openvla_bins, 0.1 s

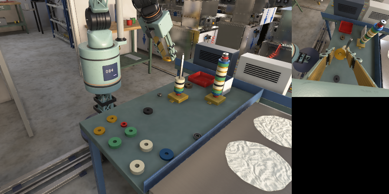R 113 -224 989, 35 50 79, 75 36 -56, 51. Camera 609, 2 -85 -52

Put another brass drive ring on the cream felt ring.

139 118 126 127 125 126 61
